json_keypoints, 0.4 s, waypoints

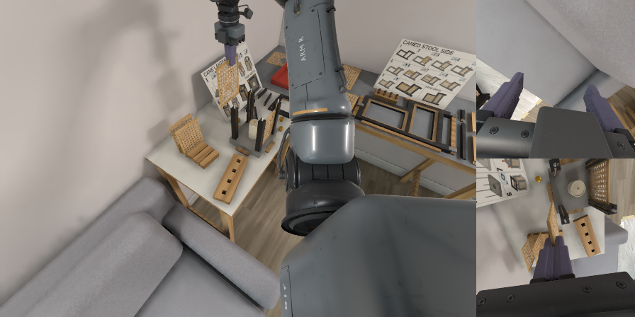R 242 -780 426, -2 2 -100, -85 53 2, 3. L 634 97 176, 0 0 -100, 0 -100 0, 94. Base. Head -86 55. Camera 165 -72 794, 4 -58 -82, -100 -7 0
{"right": {"points": [243.7, -782.2, 546.0, 251.4, -786.4, 425.8, 232.0, -774.4, 426.3]}, "left": {"points": [634.0, 97.0, 296.3, 634.1, 40.0, 176.4, 634.1, 154.0, 176.3]}, "base": [0.0, 0.0, 0.000], "head": [-1.501, 0.953]}

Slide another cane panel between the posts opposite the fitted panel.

{"right": {"points": [219.7, -798.6, 558.0, 226.4, -803.1, 437.9, 209.3, -792.8, 438.2]}, "left": {"points": [634.1, 97.0, 296.5, 634.1, 40.0, 176.5, 634.1, 154.0, 176.5]}, "head": [-1.499, 0.953]}
